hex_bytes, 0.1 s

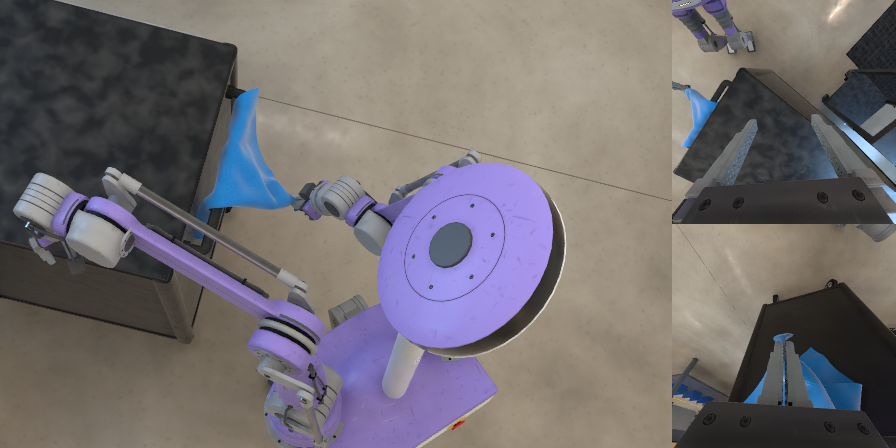R 113 1902 612, -33 91 24, -57 1 -82, 3. L -297 1517 398, 0 100 0, -85 0 -53, 80. Camera 2676, 10 95 28, 99 -10 0

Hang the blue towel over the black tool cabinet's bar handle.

7B283F8E18088277FCF0F800800800800800800000
